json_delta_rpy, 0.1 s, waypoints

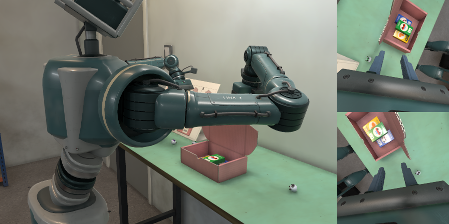R 499 -125 230, 5 18 -98, 95 -31 -1, 40. L 510 194 202, 4 -51 -86, -97 -22 9, 40. Base. Camera -277 -779 504, 56 79 -25, 82 -58 -1

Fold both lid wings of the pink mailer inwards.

{"right": {"position": {"x": 39.9, "y": -2.1, "z": 0.0}, "rotation": {"roll": -0.4, "pitch": 0.3, "yaw": 13.0}}, "left": {"position": {"x": 32.3, "y": -0.2, "z": -0.3}, "rotation": {"roll": -2.6, "pitch": -3.7, "yaw": -9.4}}, "base": {"forward": -0.5, "left": 0.1, "turn_left": 0.0}}
